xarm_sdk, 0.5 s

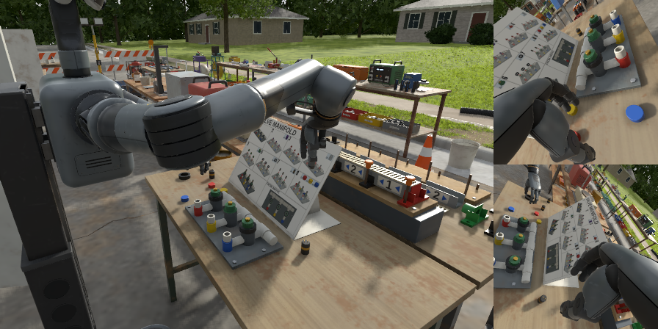R 520 -361 369, -1 0 -100, 54 84 0, 46, tips 17 16 124, 26 78 125, 6 78 125, -13 40 67. L 456 280 114, 0 0 -100, -49 87 0, 72, tips 17 -3 123, 28 -91 125, 6 -91 124, -13 -40 66. Base. Camera -14 -903 665, 49 78 -39, 85 -53 0
right.set_servo_cartesian([519.9, -361.2, 368.8, -179.9, -0.3, 147.5])
right.set_gripper_position(403)
right.move_thumb(17.0, 15.7, 123.9)
right.move_index(26.3, 77.7, 124.7)
right.move_middle(5.6, 77.7, 124.6)
right.move_ring(-13.1, 40.3, 66.5)
left.set_servo_cartesian([456.2, 280.4, 114.2, -179.8, 0.0, -150.4])
left.set_gripper_position(635)
left.move_thumb(17.3, -2.5, 123.4)
left.move_index(27.6, -90.7, 124.7)
left.move_middle(5.6, -90.8, 124.5)
left.move_ring(-13.1, -40.4, 66.4)
base.move(0.0, 0.0, 0.0)

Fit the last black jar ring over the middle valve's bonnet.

right.set_servo_cartesian([520.0, -361.1, 368.9, -179.9, -0.3, 147.5])
right.set_gripper_position(404)
right.move_thumb(17.1, 15.7, 123.9)
right.move_index(26.8, 77.7, 124.7)
right.move_middle(5.6, 77.6, 124.6)
right.move_ring(-13.2, 40.3, 66.3)
left.set_servo_cartesian([459.2, 396.3, 87.5, -180.0, -0.3, -131.2])
left.set_gripper_position(638)
left.move_thumb(17.8, -3.0, 123.4)
left.move_index(27.8, -90.5, 124.7)
left.move_middle(5.6, -90.6, 124.5)
left.move_ring(-13.2, -40.4, 66.5)
